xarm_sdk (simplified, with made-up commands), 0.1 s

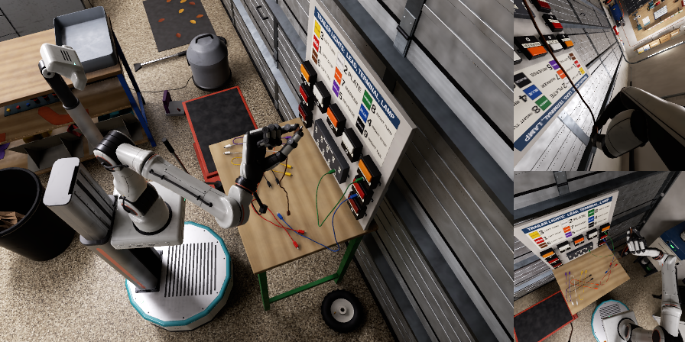R 651 -48 709, 87 26 42, -28 96 -1, 0, tips 19 53 176, 23 82 178, 10 64 89, -14 61 79, -31 60 72. Base. Camera 557 -707 1564, -2 53 -85, 100 -5 -5
arm.set_servo_cartesian([651.0, -47.8, 709.3, -0.7, 65.4, 15.6])
arm.set_gripper_position(0)
arm.move_thumb(19.0, 52.7, 175.7)
arm.move_index(23.2, 81.8, 178.0)
arm.move_middle(9.6, 63.9, 88.9)
arm.move_ring(-14.3, 61.4, 78.7)
arm.move_little(-31.4, 59.7, 71.5)
base.move(0.0, 0.0, 0.0)

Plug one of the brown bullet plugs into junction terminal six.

arm.set_servo_cartesian([651.1, -47.8, 709.3, -0.7, 65.4, 15.6])
arm.move_thumb(20.8, 61.5, 173.1)
arm.move_index(24.5, 72.3, 175.0)
arm.move_middle(9.6, 64.0, 89.2)
arm.move_ring(-14.9, 61.1, 78.8)
arm.move_little(-31.3, 59.6, 71.4)
